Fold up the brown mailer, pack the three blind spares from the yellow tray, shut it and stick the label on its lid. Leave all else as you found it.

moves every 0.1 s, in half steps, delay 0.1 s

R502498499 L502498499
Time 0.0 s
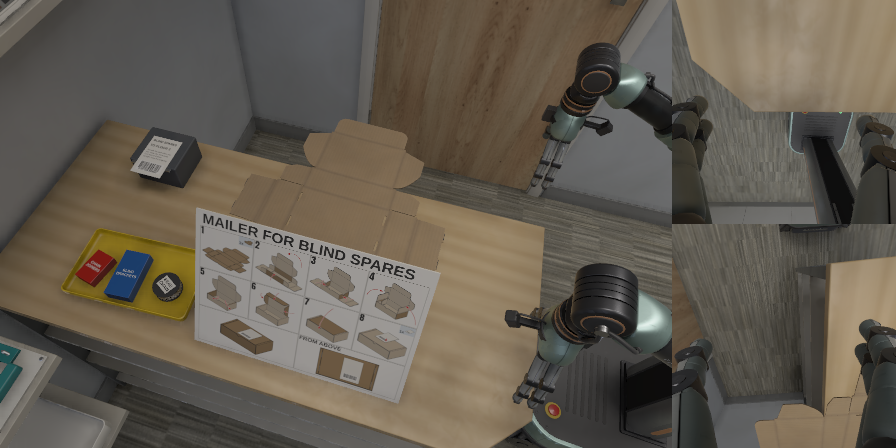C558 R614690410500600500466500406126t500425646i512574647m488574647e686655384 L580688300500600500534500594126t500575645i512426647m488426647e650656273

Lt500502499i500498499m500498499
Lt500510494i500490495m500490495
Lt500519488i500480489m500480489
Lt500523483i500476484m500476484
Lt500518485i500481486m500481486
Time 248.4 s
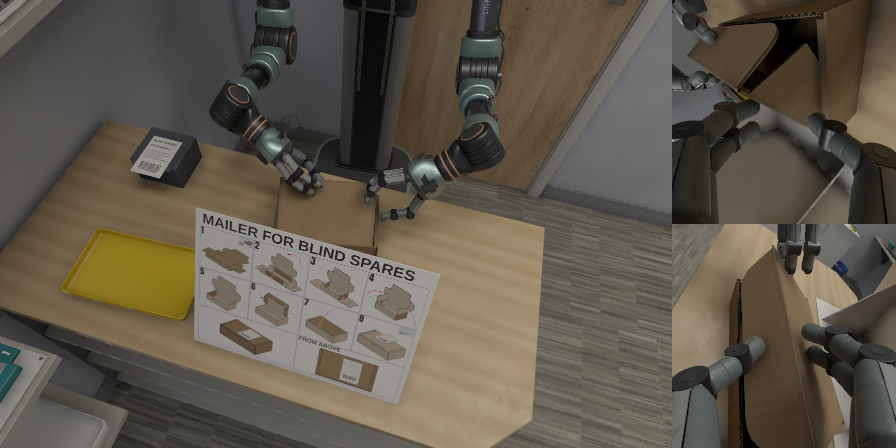C558 R488695396573547451481446418034t500474645i512523646m488527646e462684500 L521697382420557480560572466041t500530645i512471647m488471646e584682469

R502518512487502505500m500495500 L501514514476500502500
R502520512489502504500i500498500 L501514514476500502500
R502518512489502504500 L500514512476500502500
R502516510490502502500m500496499 L502514510480500502500
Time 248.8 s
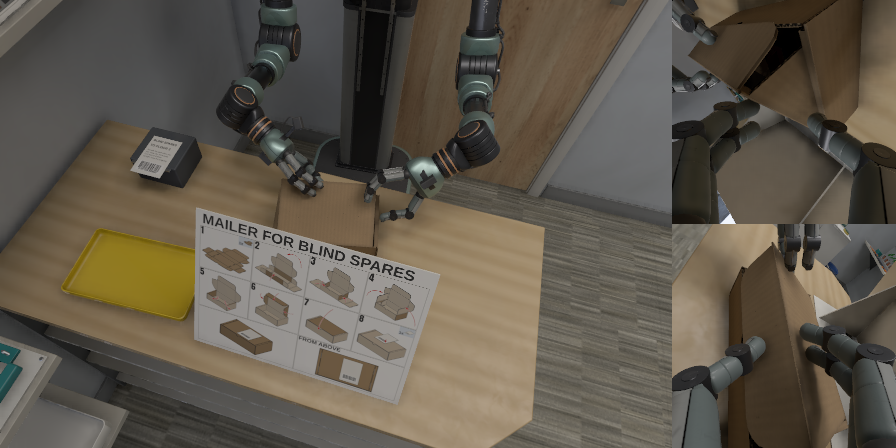C558 R488698398572545447481439423032t500475645i512521646m488527647e464686505 L521699383419552472559567456041t500530645i512471646m488471646e586684475

R501514508494500501500t500501500i500501500 L502514510488500500500
Rt500499501m500494499 Li500502500
Li500504500
R500510498
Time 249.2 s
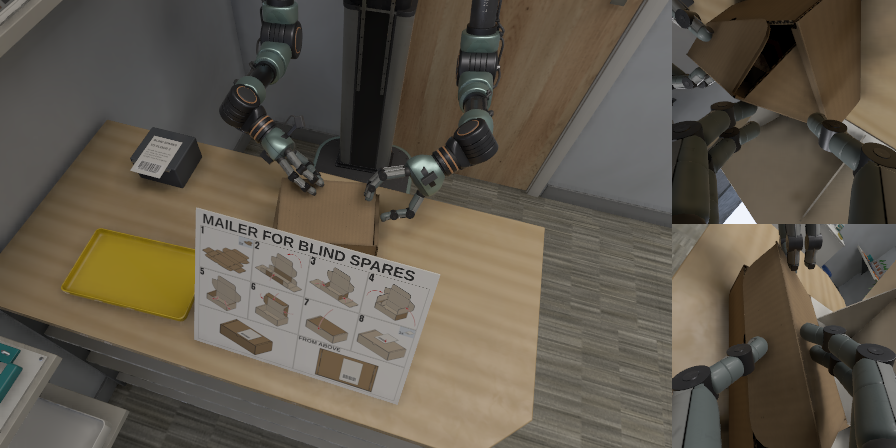C558 R488699399571543444482435426033t500476644i512522646m488531647e464686508 L522699384419548467558565451043t500530645i512469646m488471646e587686479

Rm500494499 Li500504500
R500502498502498502500m500498500 L499508506504502497500i500505500
R499496496502496502500t500499500i500501500m500501500 L499502504
R499490494500494502500 L500496500504500497500
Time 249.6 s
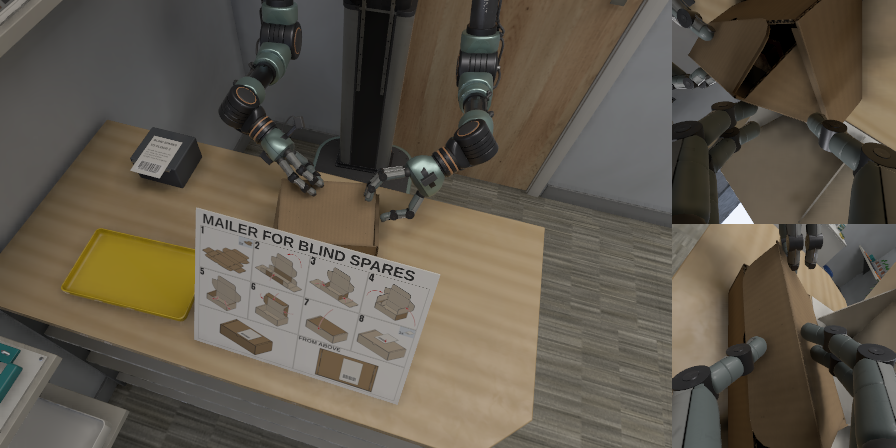C558 R488699399572544446483436425035t500475645i512523646m488531647e464686507 L522699384419548468558566452042t500530645i512469647m488471646e587686479

R499486492498494502500t500502499i500499500m500499500 L502492498504500499500i500505500
R499488494494496503500i500499500m500498500 L502492498504500499500i500505500
R501494496489500504500t500500501i500502501m500495500 L500494500
R502496498484502503500m500494499 L500496502502500500500
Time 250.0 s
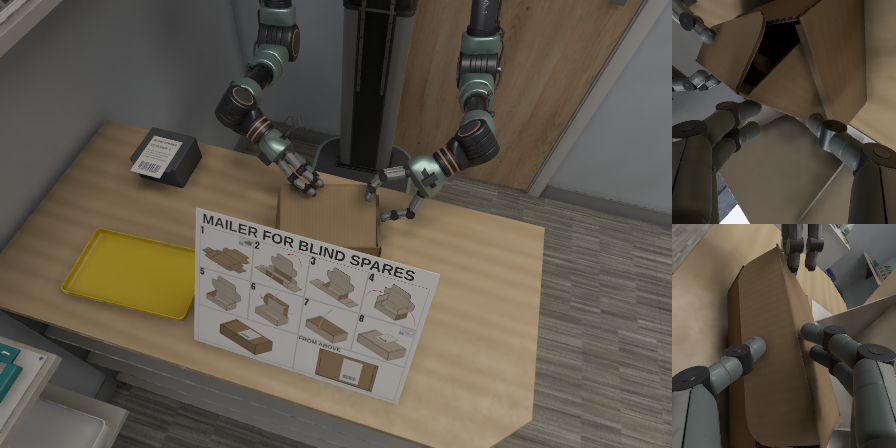C558 R488697397572544446486433427034t500475644i512523646m488530647e463686505 L522698383419549469558567454040t500530645i512473647m488471646e587685477

R502498500484502503500t500501500i500498500m500497499 L500496502504500499500
R500500498482504503500t500509498i500492498m500493498 Li500501500
R499502496478504504500t500515495i500487496m500490497 L500498500i500499500
R501500496478504504500t500515495i500489497m500489497 L500498500i500498500
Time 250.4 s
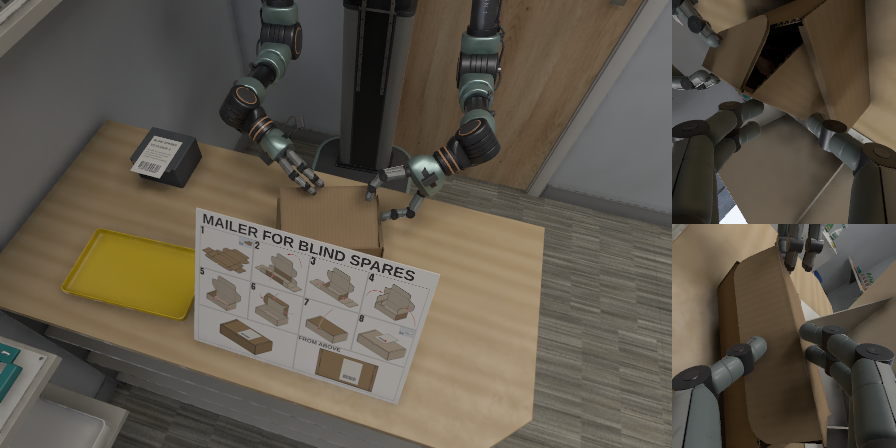C558 R488697396570538439487423437023t500480644i512517645m488525646e465687508 L522697383419550470559568455040t500530645i512474647m488471646e587685477

R502502498480504504500t500507498i500495499m500493498 Li500497500
R500500500486502503500t500505499i500496500m500492498 L500496502500500500500
Rt500498502i500501502m500497500
Rt500496503i500503502m500498501
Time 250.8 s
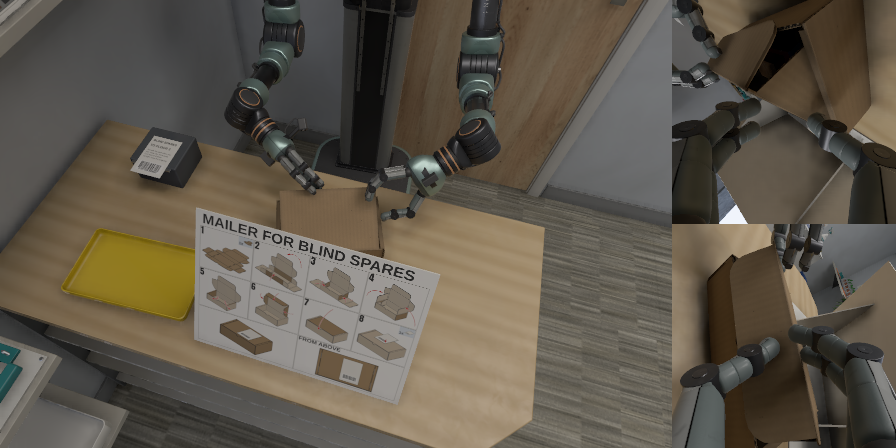C558 R488697396568533435488417445012t500487641i512511644m488522645e466687511 L522697383419550470559568455041t500530645i512472647m488471646e587685476

Rt500495503m500499501
Rt500497502m500499500
Ri500500501m500498500
Rt500496501i500505501 L500500500
Rt500498501i500500501
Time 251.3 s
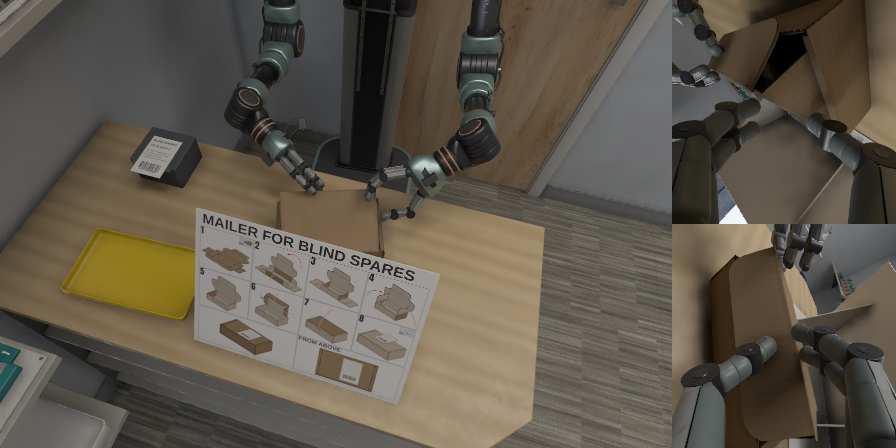C558 R488697396568533435488417445016t500485644i512514646m488521646e466687511 L522697383419550470559568455041t500530645i512471647m488471646e587685476

Rm500499500 L498498500
hold
Ri500499500
hold
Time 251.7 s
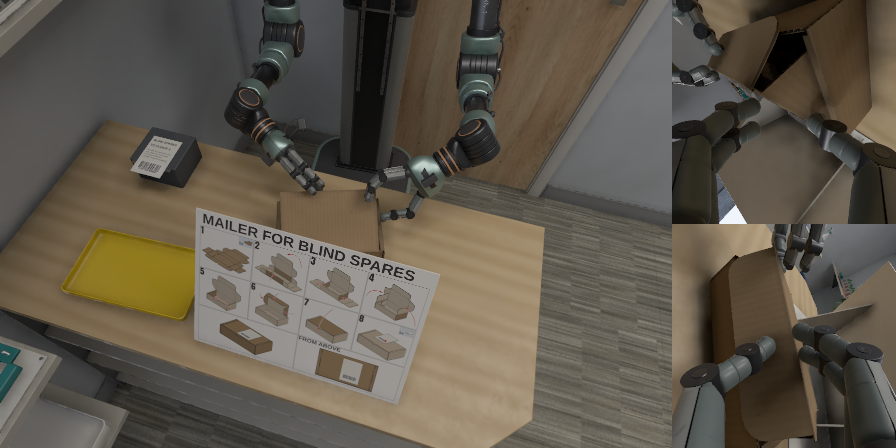C558 R488697396568533435488417445016t500484644i512515647m488521646e466687511 L521697383419550470559568455041t500530645i512471647m488471646e587685476

Rt500498501 L508496501t500504500i500496500m500496500
L519494503
L531492502502500500500t500508500i500492500m500493500
Rt500495501i500506500m500501500 L537492503506498501500t500507500i500493500m500493500
L535494502515494503500t500507500i500493500m500493500
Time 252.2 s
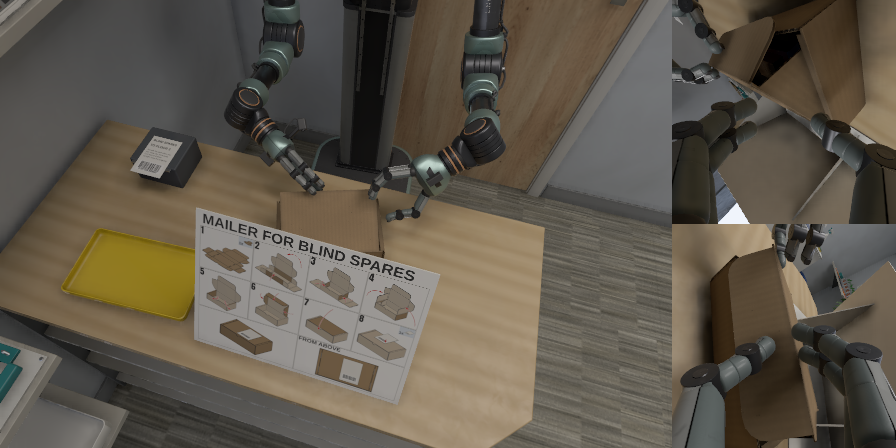C558 R488697396568533435488417445017t500483644i512515647m488521646e466687511 L525696383419550470559568456049t500534645i512467647m488467646e590684476

L527498501523488506500t500507500i500493500m500493500
Rt500496501i500503500 L520498498532484506500t500506500i500493500m500493500
Rt500496501 L514500499534484508500t500506500i500493500m500494500
Rt500496501 L508502501528486507500t500506500i500493500m500493500
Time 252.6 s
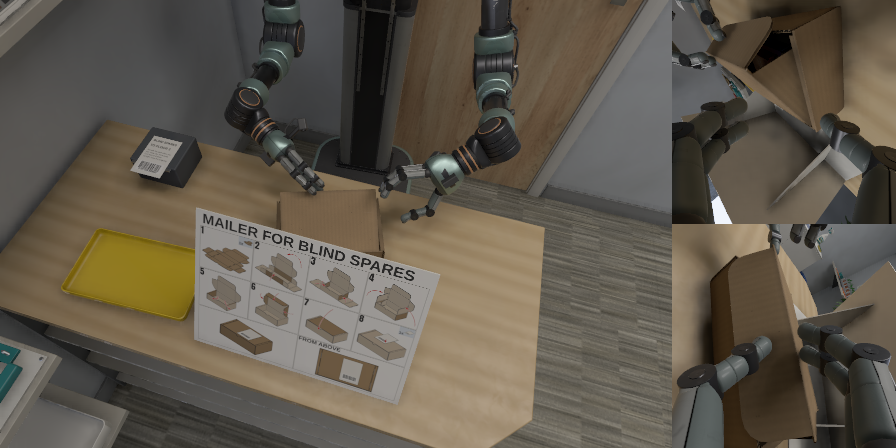C558 R488697396568533435488417445024t500480645i512521647m488521647e466687511 L532696383420553472559577475068t500543645i512458647m488458647e597683474

Rt500496501 L504500501515492503500t500505500
hold
Rt500497501
L500498502500500500500t500502500i500499499m500499500
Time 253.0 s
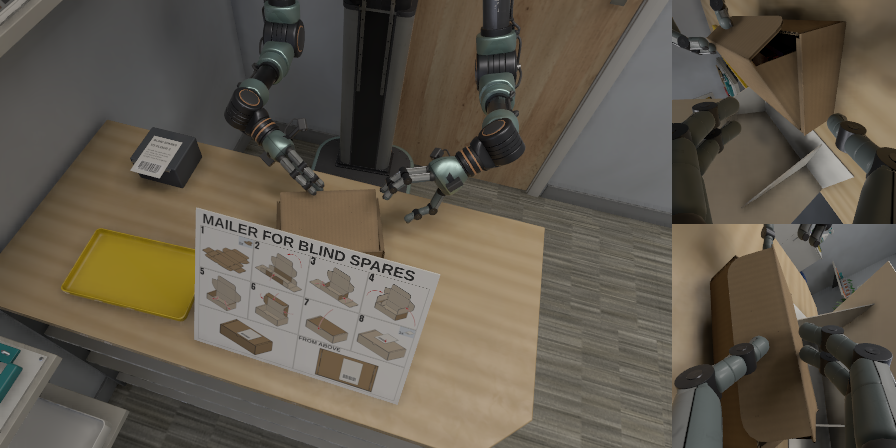C558 R488697396568533435488417445027t500477645i512521647m488521647e466687511 L532696383420553474558580486079t500549646i512452647m488452647e597682474

R500498502 L502500502511496502500i500498500m500498500
L504502499523488506500i500499500
L504502499532484506500t500503500i500497500m500497500
L504504499534484508500t500501500i500499500m500499500
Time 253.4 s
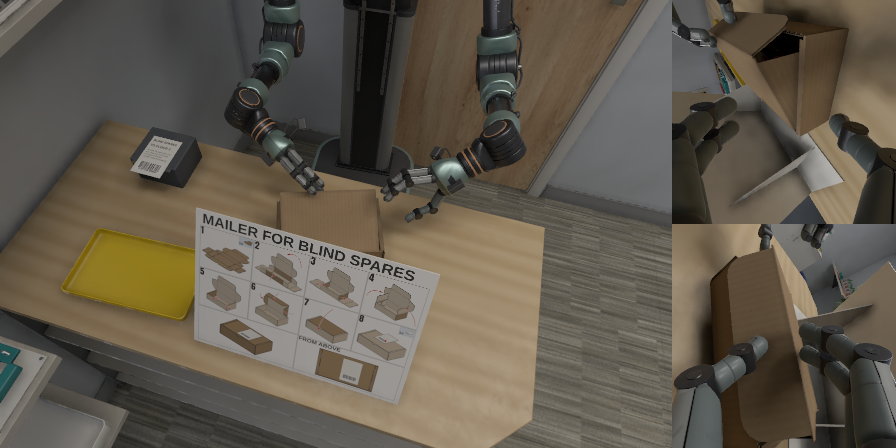C558 R488697396568533435488417445027t500477646i512521647m488521647e466687511 L533697382420555476556583502083t500551646i512451647m488451647e597682472

Rt500499500 L506504499534484508500t500504500i500496500m500496500
L506504499536484508500t500501500i500499500m500499500
L506504499536484508500t500505500i500495500m500494500
L506504499534482508500t500501500i500499500m500499500
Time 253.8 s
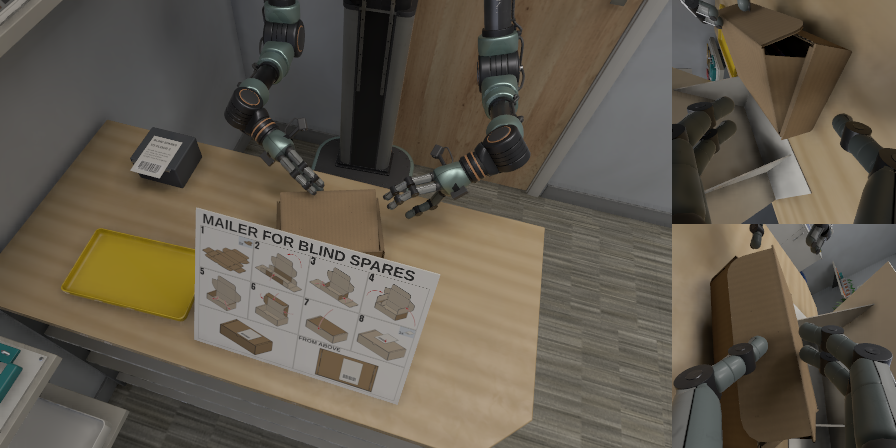C558 R488697396568533435488417445027t500477646i512521647m488521647e466687511 L534698382419555481549582530088t500553646i512448647m488448647e597681470

Rt500500501 L504502499534484506500t500506500i500494500m500494500
L504502499534484506500t500501500i500499500m500499500
L506504499534484508500t500506500i500493500m500494500
Rt500500499 L506504499534484508500t500501500i500499500m500499500
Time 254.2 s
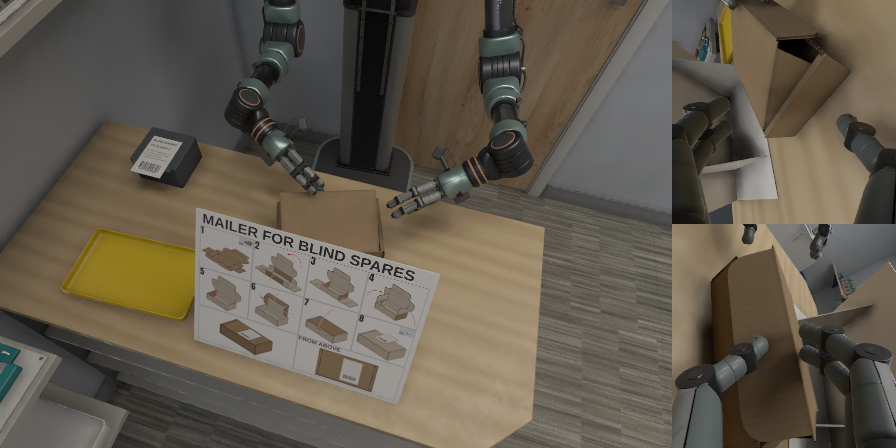C558 R488697396568533435488417445027t500477646i512521647m488521647e466687511 L535699382418556484541575552095t500557646i512445647m488444647e597680468

L506504499534484506500t500507500i500493500m500494500
L504504499534484506500t500502500i500499500m500499500
L504504499534484508500t500507500i500493500m500493500
L504504499534484508500t500501500i500499500m500499500
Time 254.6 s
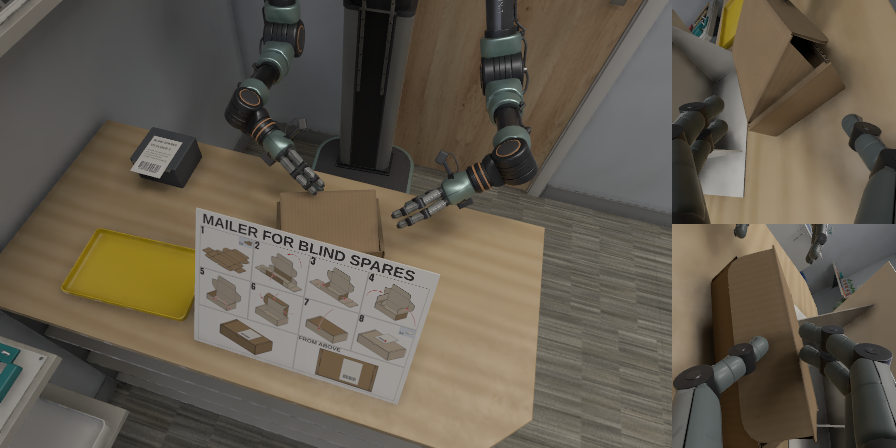C558 R488697396568533435488417445027t500477645i512521647m488521647e466687511 L537701381417554489528558576106t500563646i512439647m488439647e598678465

Rt500500501 L504506499534484508500t500506500i500493500m500493500
L504506499534484508500t500502500i500499500m500499500
L502506500532484508500t500507500i500493500m500492500
L502508500534482508500t500503500i500499500m500499500
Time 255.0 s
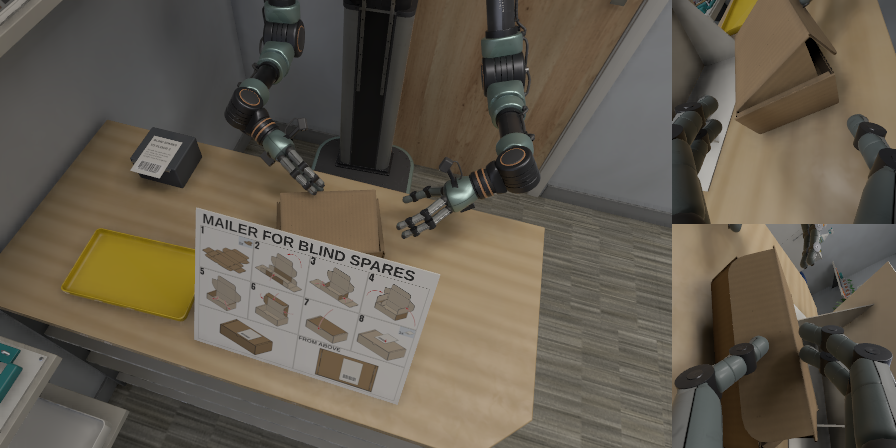C558 R488697396568533435488417445026t500478646i512521647m488521647e466687511 L537702381415552493515538591117t500568646i512434647m488434647e598677463

L502510500534484508500t500507499i500492499m500492499
L502512498534484508500t500503500i500498500m500498500
L498514498534484508500t500507498i500491497m500490497
L494520499532484508500t500503499i500499500m500499500
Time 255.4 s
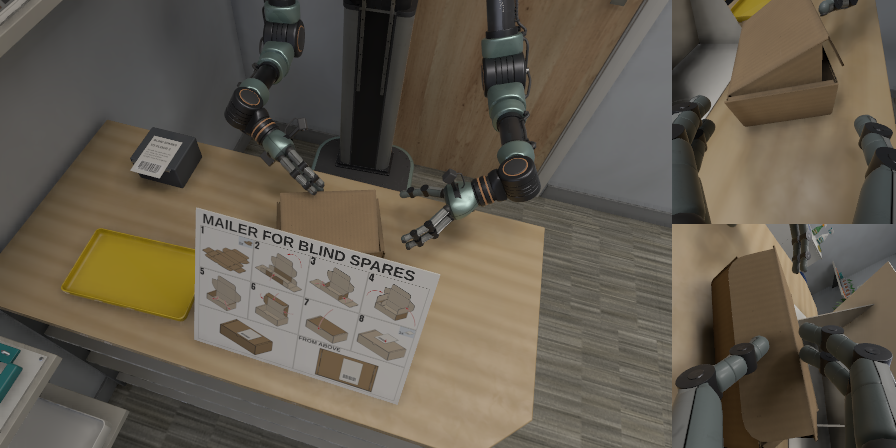C558 R488697396568533435488417445026t500478646i512521647m488522647e466687511 L537705380412548495502514599126t500575645i512428647m488427646e597677462

L478540500527488511500t500507496i500492496m500492496
L459564499517492515500t500515491i500486491m500486491
L464554501508496511500t500516490i500484490m500484490
Rt500499500 L482524501i500488492
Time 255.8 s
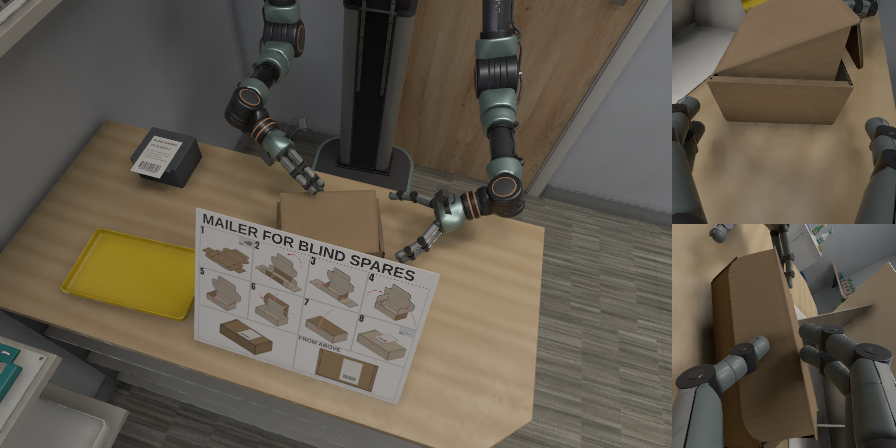C558 R488697396568533435488417445026t500478646i512521647m488522647e466687511 L532715380409541496496500600126t500585639i512418641m488417641e593677460

Lm500494496
Lt500501499
hold
Rt500499500
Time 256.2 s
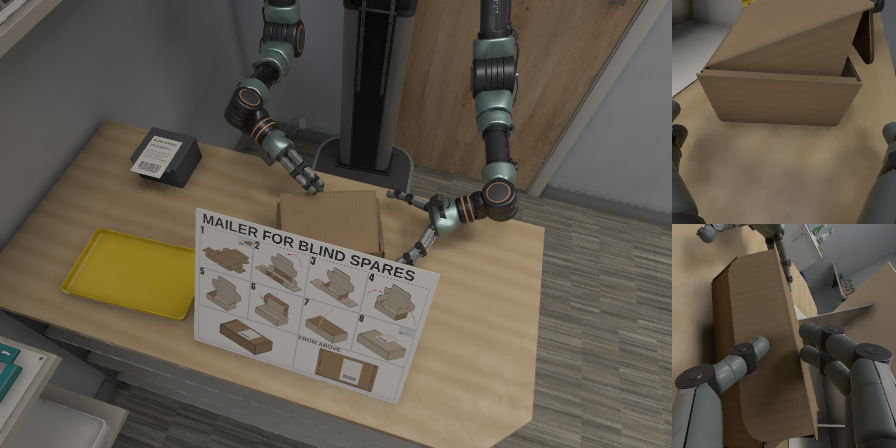C558 R488697396568533435488417445026t500478646i512521647m488522647e466687511 L531716380409541496495500600126t500593634i512409635m488409636e591677460

hold
L492500499
L473502497
L454504494t500499501i500501501m500501501
L450504495
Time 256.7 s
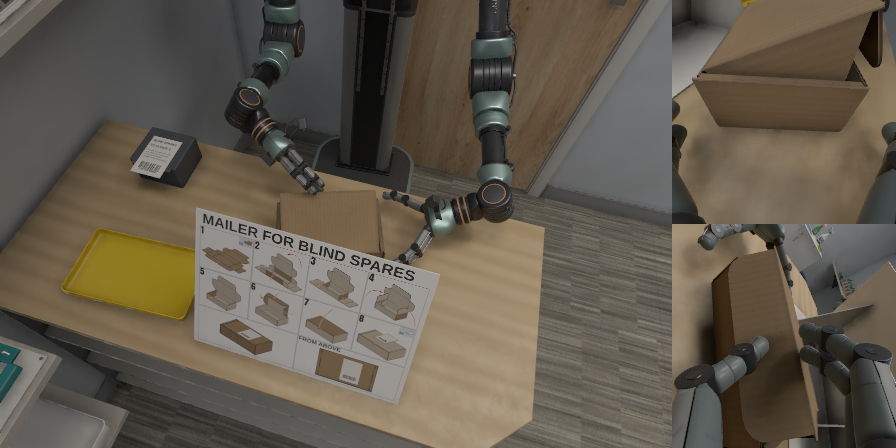C558 R488697396568533435488417445026t500478645i512521647m488522647e466687511 L526717379409541496495500600126t500592634i512409635m488409635e587676459

L463502497t500491506i500507506m500508506
L490496500t500486509i500512508m500513508
L510492500t500486509i500513509m500513509
L511494502t500489506i500514507m500513507
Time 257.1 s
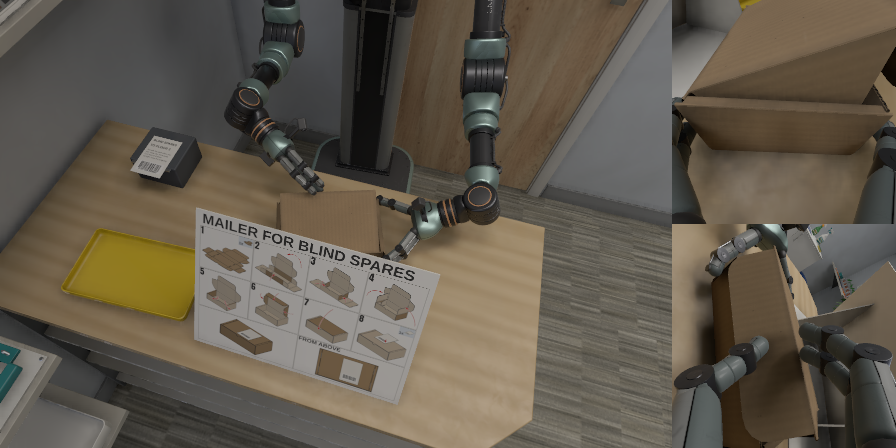C558 R488697396568533435487417445027t500477645i512521647m488522647e466687511 L522717378409541496495500600126t500581642i512418642m488419643e585676458

Lt500495502i500507503m500511504
Lt500498500i500505501m500502500
R498498498506496499500t500498500i500501500m500501500 Lt500491503i500508503m500505501
R497494494518490497500 Lt500485505i500511504m500509503
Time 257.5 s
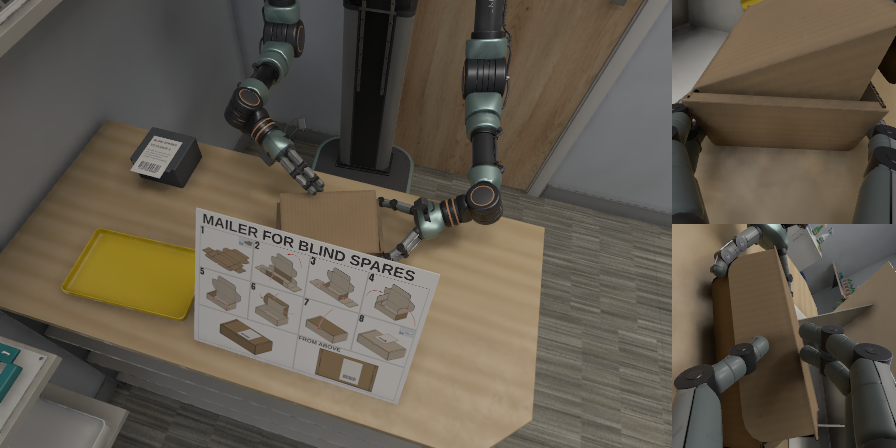C558 R488697395569534436488418444027t500477645i512521647m488522647e465687510 L523717378409541496495500600126t500579643i512421644m488423644e585676458

R496490491528486495500t500496500i500502500m500502500 Lm500510504
R496490489531484494500i500502500 Lt500486505i500513505m500512504
R495492487533484494500t500496501i500503500m500502500
R496490489533484494500
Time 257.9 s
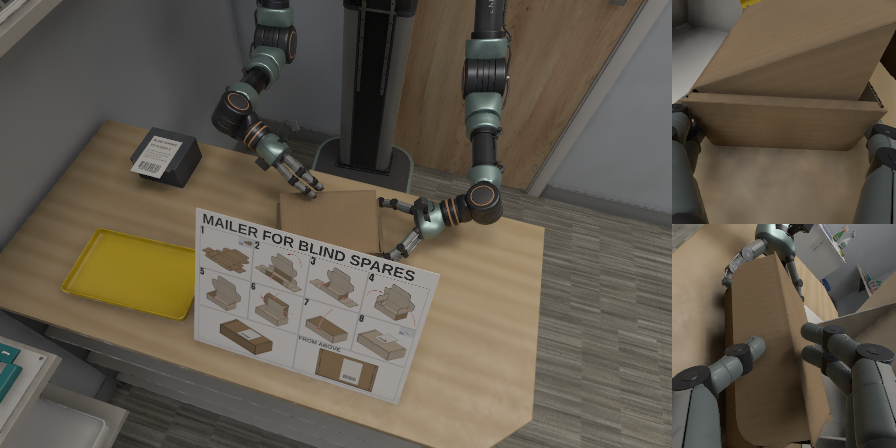C558 R487696393577543452492433426033t500473645i512523647m488524647e460683498 L523717378409541496495500600126t500578643i512422644m488423644e585676458

R496488489533486494500t500496500i500503500m500503500 Li500512505m500511504
R498488488533488494500t500497500
R498488488533492494500t500495500i500505500m500505500
R497488486533494494500t500496500i500504500
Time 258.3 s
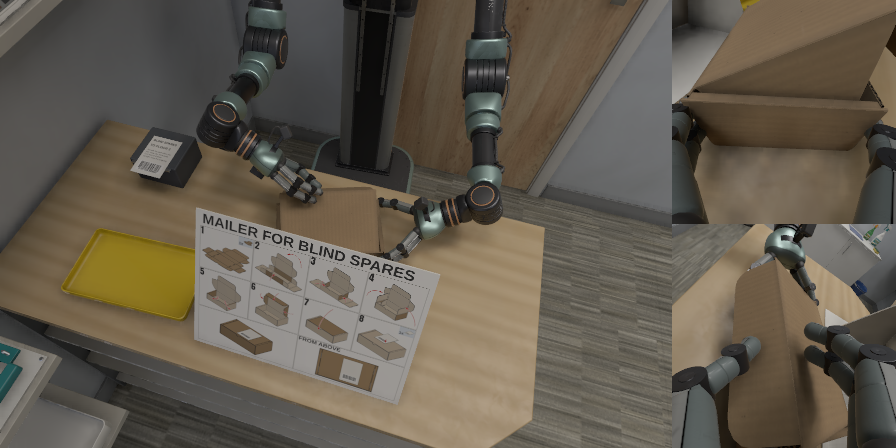C558 R487694391583548471496454411040t500469646i512527647m488527647e456676485 L523717378409541496495500600126t500578643i512422644m488423644e585676458

R498490490528496495500
R501492496514498497500
Rt500500499
Rt500501500
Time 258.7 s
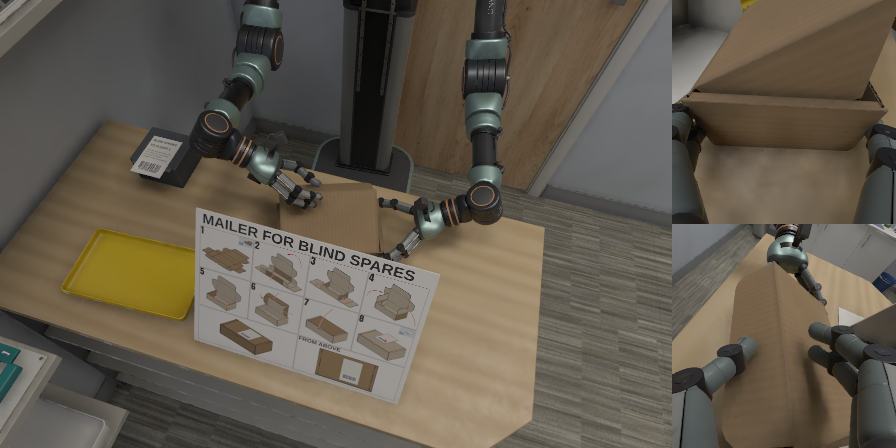C558 R487693389584550479497466406046t500466646i512530647m488530647e455671479 L523717378409541496495500600126t500578643i512422644m488423644e585676458

Rt500502500
Rt500500499i500499500m500499500
R500502502492500501500t500501500
R500506500478502504500t500505499i500496499m500496499
R500506500471504507500t500510498i500493498m500493498
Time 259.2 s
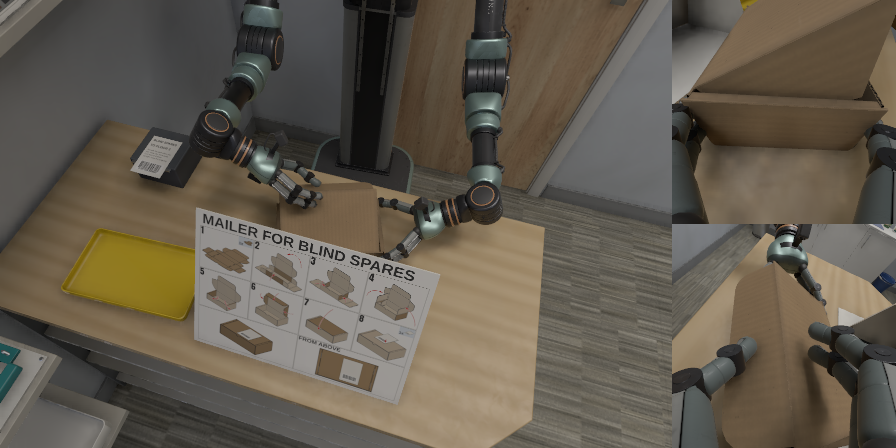C558 R487693389584550478497464407045t500467645i512529647m488529647e455672480 L523717378409541496495500600126t500578643i512422644m488423644e585676458

R500506500469506508500t500515496i500489497m500489497
R502504498469506506500t500512497i500492498m500492498
R502504498468506504500t500512498i500492499m500492499 L501498504500500500500
R499504496472504503500t500510498m500492499
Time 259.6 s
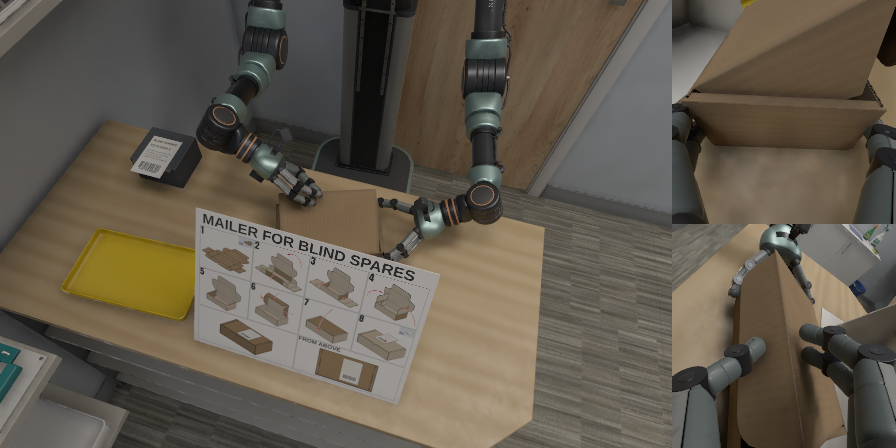C558 R487694388581547465496445417028t500476643i512520644m488522645e457677486 L523717378409541495495500600126t500578643i512421644m488423644e585676458

R499504496474504503500t500511497i500494499m500490498 Li500511504m500512505
R499502496480504502500t500511497i500494499m500489498
Ri500495499
R500500500498502500500t500510497i500495499m500489497
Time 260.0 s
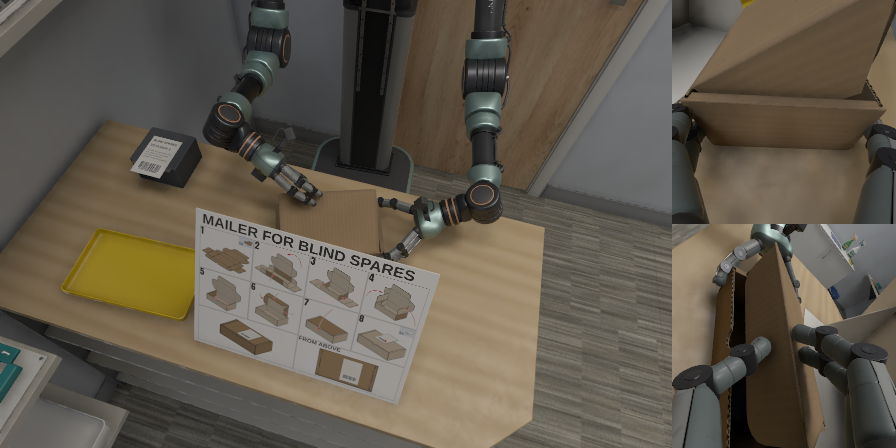C558 R487695388579541454495430429018t500481643i512514644m488519645e458680492 L523717378409541495494500600126t500577643i512421644m488423645e585676458

Rt500510497m500489497
Rt500509498
Rt500507499i500498500m500492498
Rt500505499m500493499
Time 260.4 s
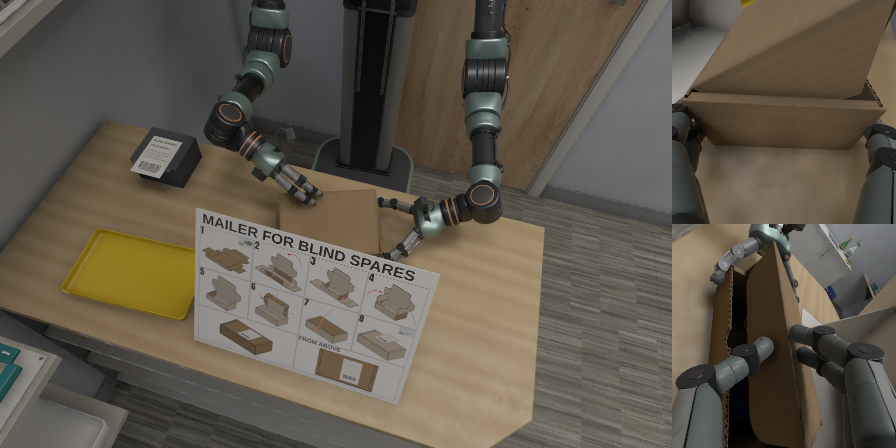C558 R487695388578541454495430429016t500482643i512512644m488518645e459680492 L523717378409541495494500600126t500578643i512421644m488423645e585676458

R500502500500500500500t500502500i500501501m500496499
R500508502498500500500t500499500i500503501m500497499
R499518506494498501500m500498500
R498524511i500501500m500499500
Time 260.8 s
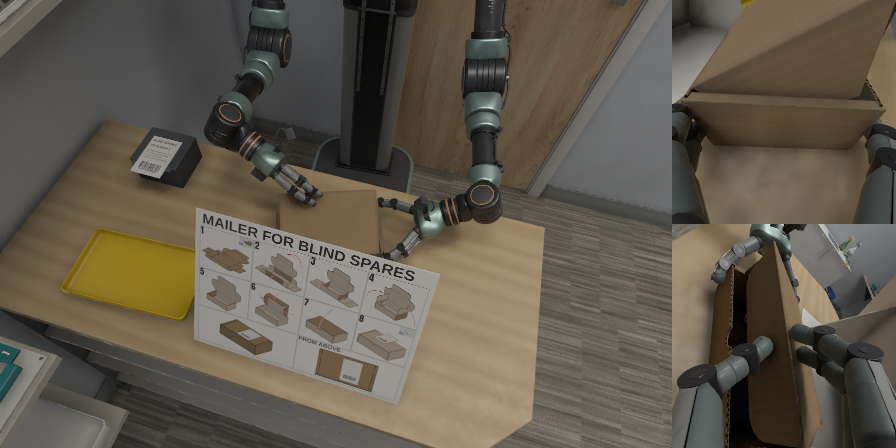C558 R487696388578541453496429430018t500480644i512514645m488518646e458680492 L523717378409541495494500600126t500577643i512421644m488423645e585676458

R498524511500498500500m500501500
R499520508514498497500t500501500m500502500
R499514506528496497500m500500499 Lm500514505
R498510502536494495500t500501500i500501500m500500499
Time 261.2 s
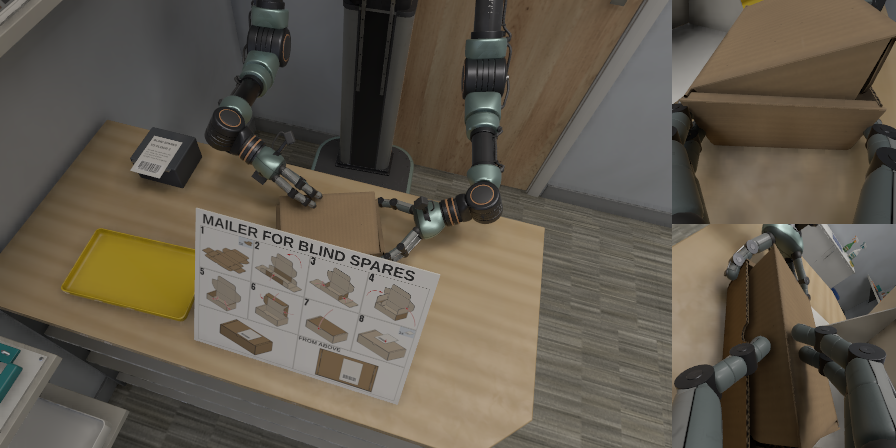C558 R487700390580543458497434425022t500479645i512515645m488522646e457680492 L523717378409541495494500600126t500577643i512421644m488423645e585676458

R498508502538492495500t500500499m500499500
R497508505537492493500
R497506505537492491500t500498500i500502500m500500501 L500496502
R497506505537492491500t500499500
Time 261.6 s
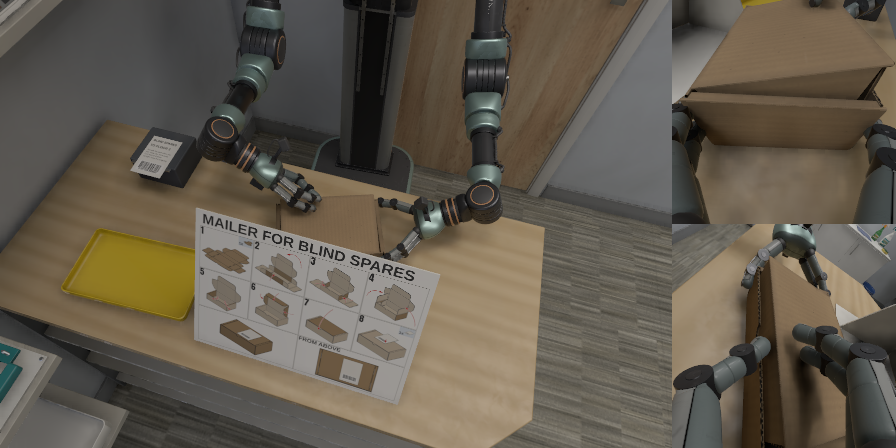C558 R486702391584548476499457410023t500479644i512516645m488522646e455674483 L523717378409541495494500600126t500578643i512421644m488423645e585676459

R499506504537492491500i500503500m500501500
R499508506537492491500t500499500
R499506504537494489500m500500499
R497508505534496488500t500496501i500506501m500501499
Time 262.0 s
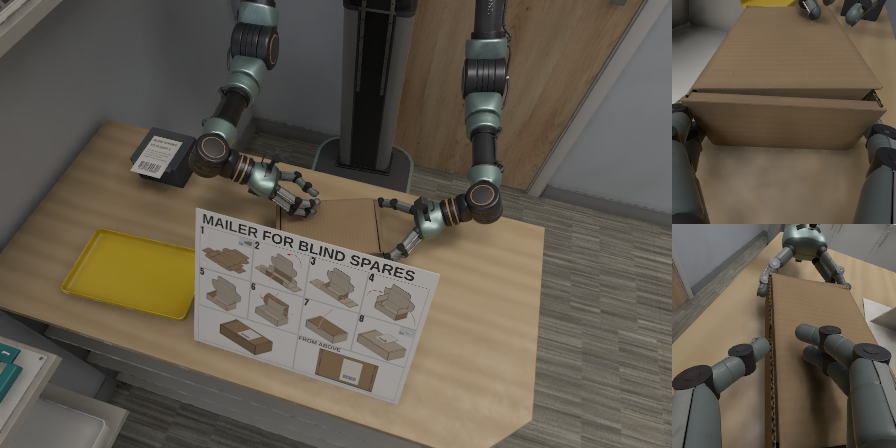C558 R486704392589546493501482402027t500478644i512518645m488526647e452666473 L523717378409541495495500600126t500578643i512422644m488423645e585676459

R496510503530498488500t500496501i500507501m500501499
R499508504525498491500t500496501
Ri500504501
Rm500499500
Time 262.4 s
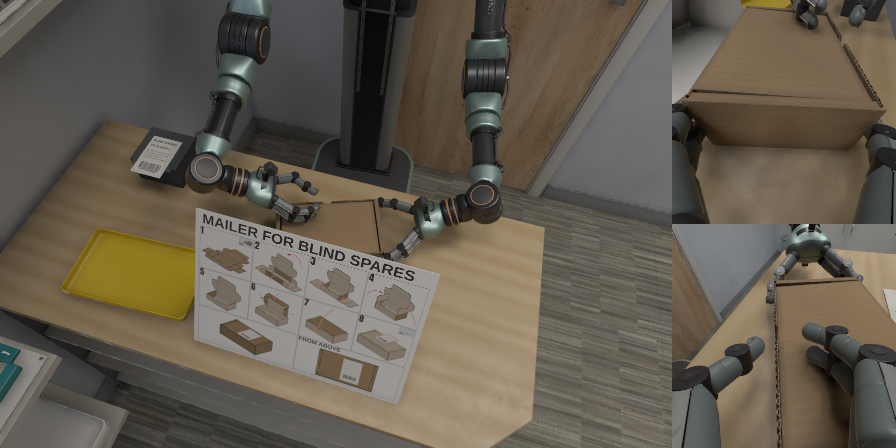C558 R486705391592540501502499400035t500474645i512525646m488528646e449654464 L523717378409541495495500600126t500578643i512422644m488423645e585676459

hold
Rm500498500
R499496508
R496480511502502502500m500497501
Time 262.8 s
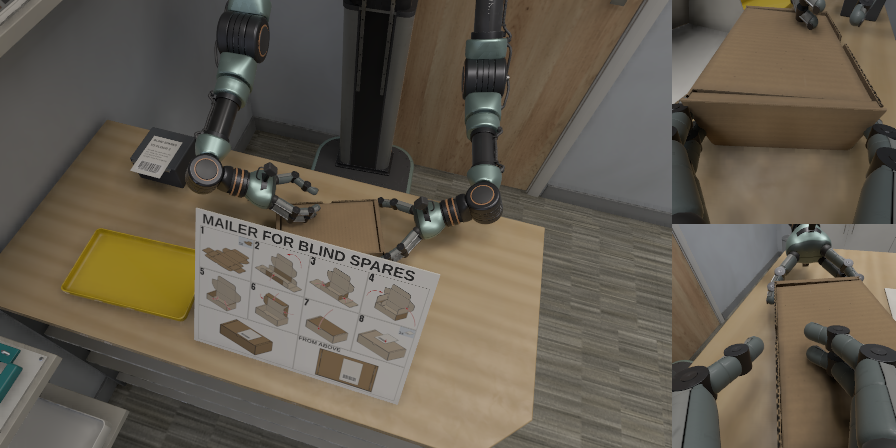C558 R486705392592540502502499400036t500473645i512526647m488528646e449655464 L523717378409541495495500600126t500578643i512422644m488423645e585676458

R492462514502504500500
R491454518500506500500t500501500i500499500
R491464526500512500500t500503500i500497500m500499500 L498498513500504500500
R488474537500518502500t500501500i500499500 L496498523500508500500
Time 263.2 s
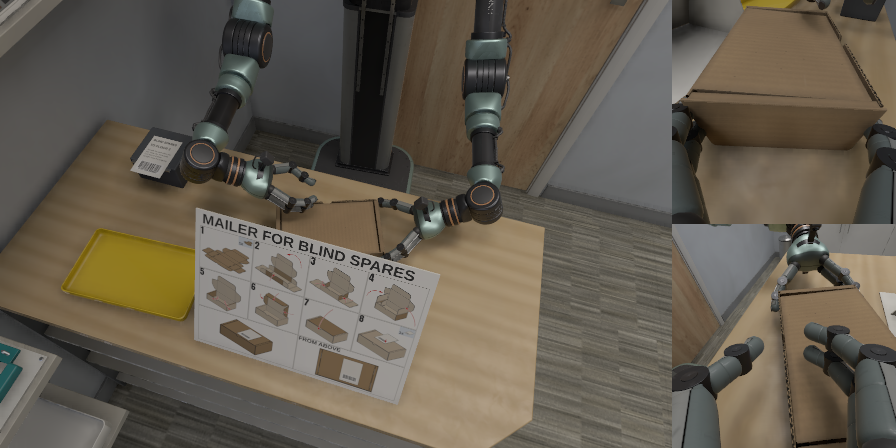C558 R484698395591541497497500400033t500474645i512525646m488525647e450666474 L523717378409541496495500600126t500578643i512422644m488423645e585676459

R486478545500520502500 L495496529500510500500
R483478552500522500500m500499500 L494496534500510500500
R482476558500528500500 L492498536500512500500
R479476563502532502500t500501500i500499500 L491498540500516500500
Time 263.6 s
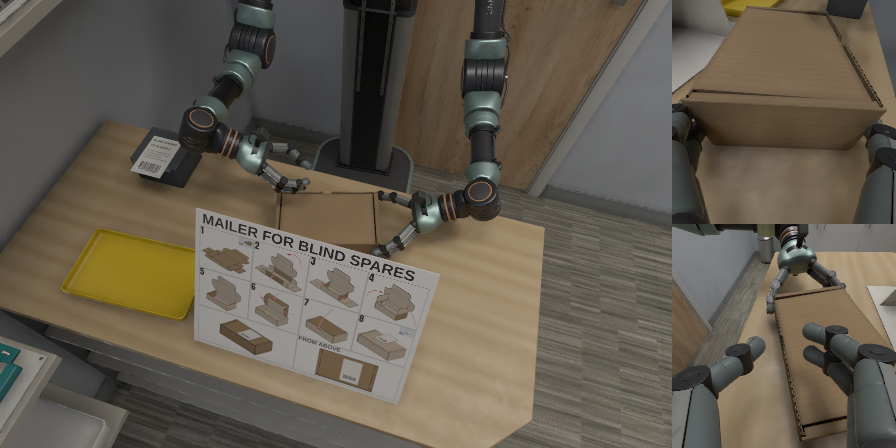C558 R481694403589543484483500402033t500475645i512524647m488525647e449676487 L521717384409541501501500600126t500578643i512422644m488423645e585678461

R478472569502534502500t500505499i500496499m500496499 L490498545500516500500
R479472571500534502500t500500501i500499500m500499500 L491498538500514500500
R479472571500534502500t500504499i500497499m500496499 L496498523
R477472571500536502500t500500501i500500501m500499500
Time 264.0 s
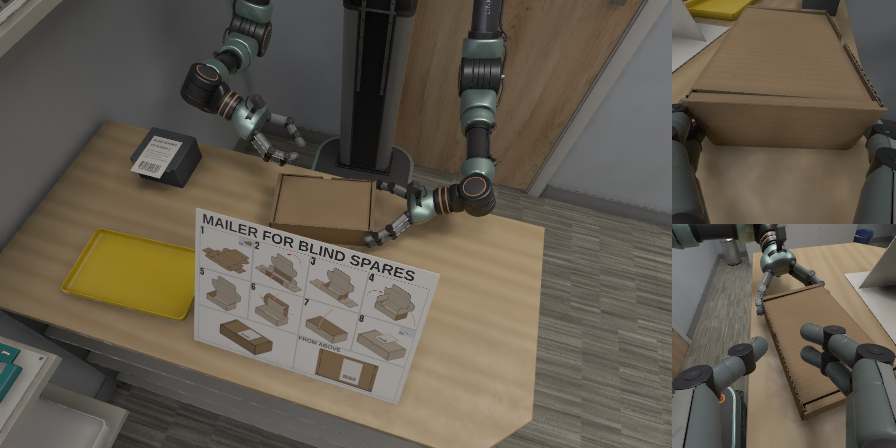C558 R475688418580545460455500411028t500477645i512522646m488522646e442685517 L520717392409541510511500599126t500578643i512422644m488423645e584680464

R479472571500536502500t500503500i500498500m500498500 L500498502
R485476560500528502500t500500501i500500501
R492486534500514500500t500504499i500497499m500497499
R498494509500504500500t500500501i500499500m500499500
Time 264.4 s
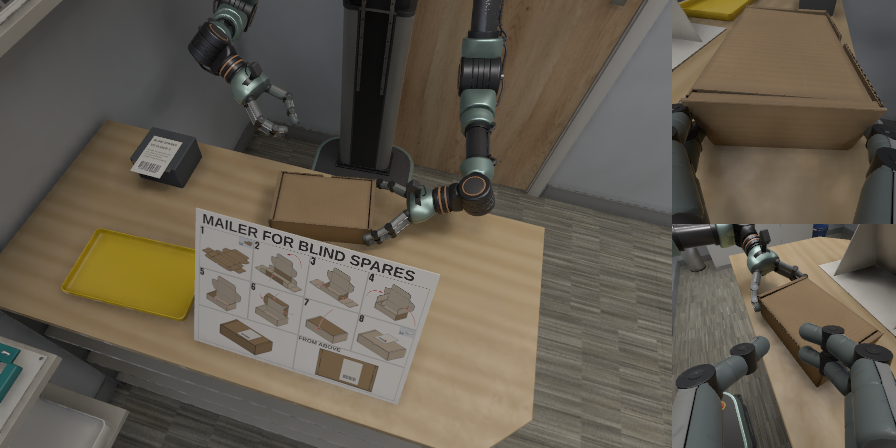C558 R471684430569547445438500421025t500479645i512521647m488520646e432682537 L520717392409541510511500599126t500578643i512422644m488423645e584679464

Rt500499500
Rm500501501
Rt500499500 Lt500492503i500506502m500508503
Lt500499501i500501501m500501501
Lt500501499i500499499m500499499
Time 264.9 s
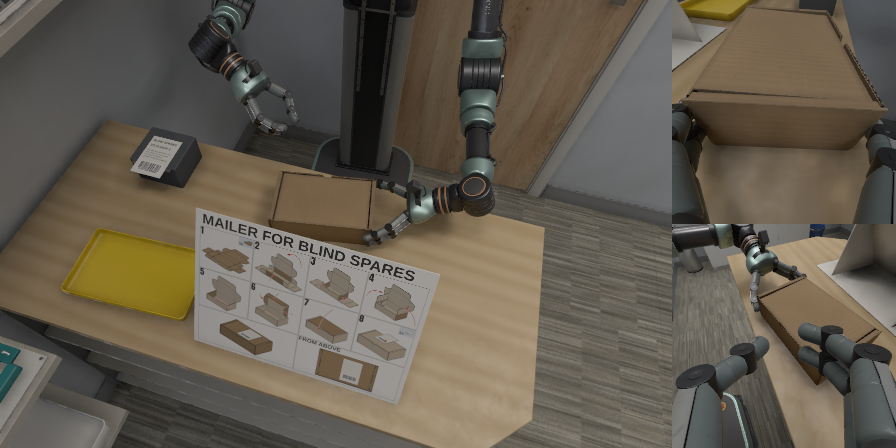C558 R471683429569547445438500421025t500478646i512520646m488521647e432682537 L520717392409541511512500599126t500578643i512422643m488423645e584679463

Lt500502499i500497499m500498499
Lt500503498i500497498m500497498
Lt500507496i500494496m500494496
Lt500510493i500490493m500490493
Li500493495
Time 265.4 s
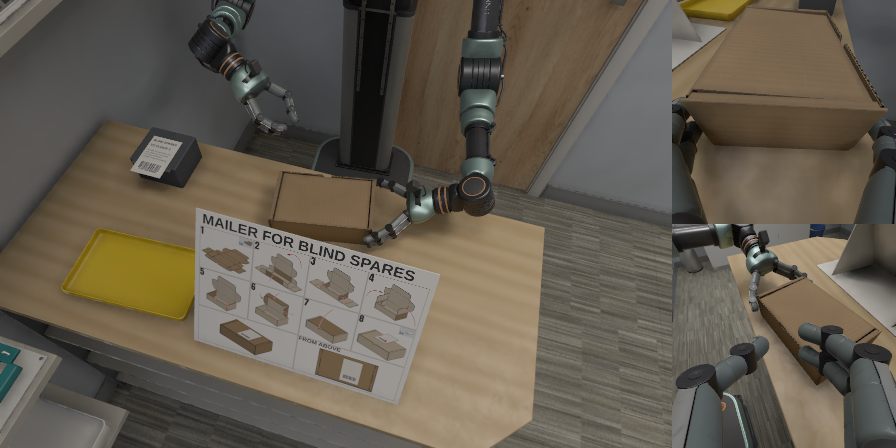C558 R471684429569547445438500421025t500478646i512520646m488521647e432682537 L520717392409541511512500599126t500584640i512416640m488418642e584679463

Lt500505497
hold
hold
hold
L504486501t500499500
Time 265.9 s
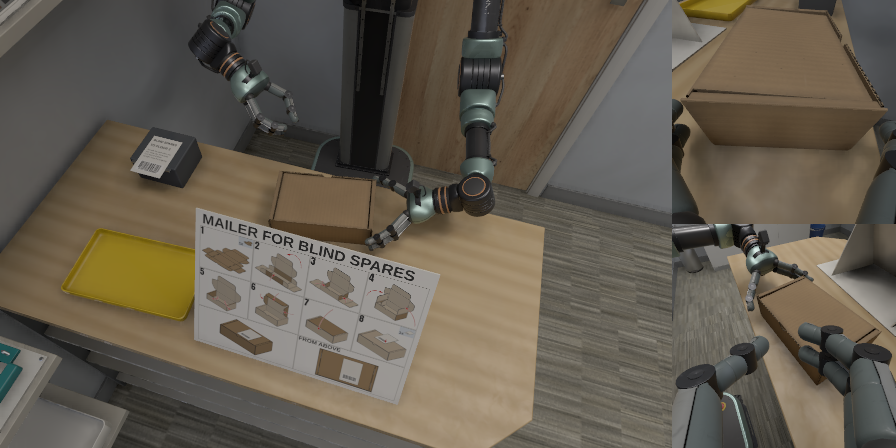C558 R471684429569547445438500421025t500478646i512520646m488521647e432682537 L520717392409541511512500599126t500591635i512410636m488411637e584679463

L516456499
L522426498t500497502
L514404497496500501500t500494504i500503502m500503502
L499404494488500500500t500496503i500505504m500506504
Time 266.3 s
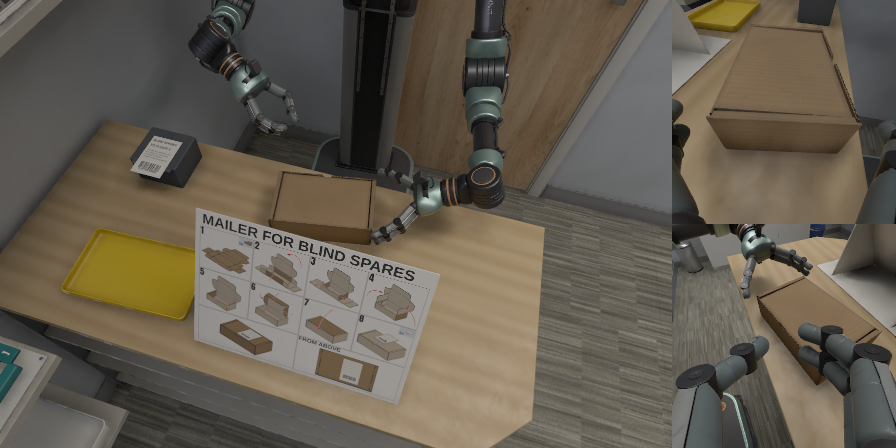C558 R471684429569547445438500421025t500478646i512520646m488521647e432682537 L523703391409541510511501599126t500588637i512411637m488411637e588679464

L485428486476504500500t500490507i500511508m500512508
L478454480465506500500t500490506i500511507m500511507
L475472476462508501500t500489506i500513507m500511507
L478482478461508499500t500490503i500513504m500511504
